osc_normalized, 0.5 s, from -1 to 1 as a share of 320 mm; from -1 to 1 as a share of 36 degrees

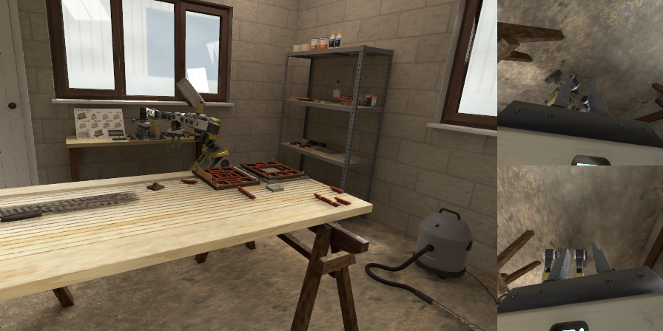R 460 -119 857, 0 0 -100, 24 -97 0, 40. L 338 280 858, 0 0 -100, 71 -71 0, 30. Base. Camera 1078 2395 1312, -53 -81 -25, -85 53 6

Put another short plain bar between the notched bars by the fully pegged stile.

[0.000, 0.000, 0.000, 0.000, 0.000, 0.000, 0.27, 0.000, 0.000, 0.000, 0.000, 0.000, 0.000, 0.45, 0.487, 0.063, 0.399]
